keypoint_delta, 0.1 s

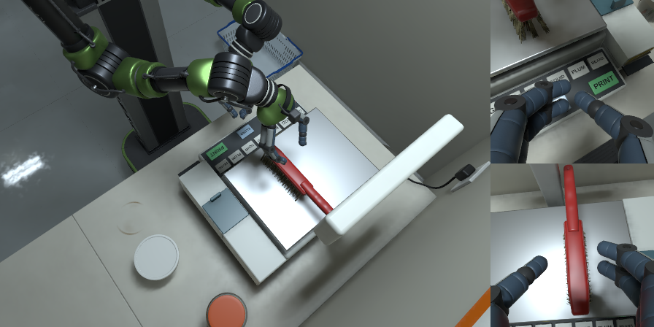R 127 721 345, 38 79 -48, -78 0 -62, 52, tips 0 -35 145, 12 34 146, -12 34 146. L 7 804 492, 8 78 -62, -99 0 -12, 4, tips 0 11 145, 12 -10 147, -12 -10 147. Camera 984, 3 92 39, 100 -3 0

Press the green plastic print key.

R516546475494502501502503508t500504499i500497500m500497500 L487509484487500499497500497t500501500i500499500m500499500
